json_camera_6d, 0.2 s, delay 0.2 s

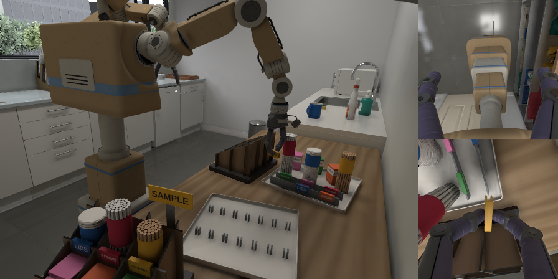R 239 44 932, -2 95 32, -83 17 -54, 3, tips 0 -10 145, 0 10 146. L -217 -299 1276, -3 95 32, 85 19 -49, 126, tips 0 75 146, 0 -74 147. Base. Camera 1309, 3 -95 -32
{"right": {"position": [0.239, 0.044, 0.932], "rotation": [0.563, 0.279, -0.778, -0.826, 0.165, -0.538], "gripper": 0.003, "thumb": [0.000, -0.010, 0.145], "index": [0.000, 0.010, 0.146]}, "left": {"position": [-0.217, -0.299, 1.276], "rotation": [0.523, -0.260, 0.812, 0.852, 0.191, -0.488], "gripper": 0.126, "thumb": [0.000, 0.075, 0.146], "index": [0.000, -0.074, 0.147]}, "base": [0.000, 0.000, 0.000]}

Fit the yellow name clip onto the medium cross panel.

{"right": {"position": [0.200, -0.026, 0.941], "rotation": [0.185, 0.331, -0.925, -0.982, 0.033, -0.185], "gripper": 0.000, "thumb": [0.000, 0.010, 0.134], "index": [0.000, -0.021, 0.127]}, "left": {"position": [-0.217, -0.299, 1.276], "rotation": [0.523, -0.260, 0.811, 0.852, 0.191, -0.488], "gripper": 0.126, "thumb": [0.000, 0.075, 0.146], "index": [0.000, -0.074, 0.147]}, "base": [0.000, 0.000, 0.000]}
